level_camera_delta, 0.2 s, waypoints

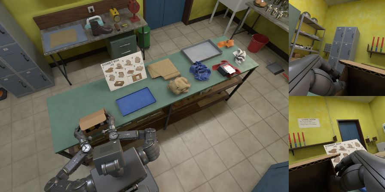R -348 1220 558, -70 36 61, 45 -44 78, 1, tips 17 40 103, 18 57 107, 4 48 106, -11 45 102, -23 46 92. L -541 1218 460, -7 36 93, 89 44 -10, 0, tips 17 -35 103, 19 -50 108, 4 -42 103, -10 -41 101, -22 -43 91. Base. Camera 2177, -1 85 53, 100 1 0

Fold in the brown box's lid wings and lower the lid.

R501520492504504495499t499513493i500482495m500494497l500500500 L505521495499496507500t498481491i498521492m500499500r500500500l500500500 B500500500
